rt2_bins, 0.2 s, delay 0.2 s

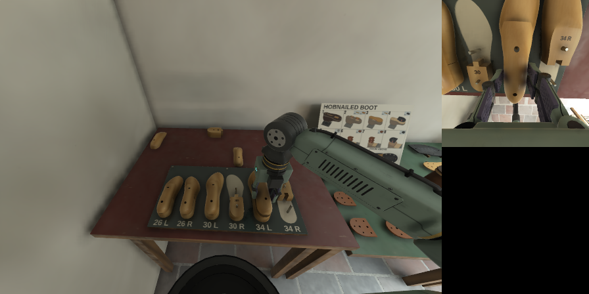R 516 -124 918, 1 0 -100, 3 -100 0, 45. Base. Camera 240 3 1352, 76 3 -65, 4 -100 0

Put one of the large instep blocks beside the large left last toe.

0 128 128 125 128 128 128 179 128 128 128
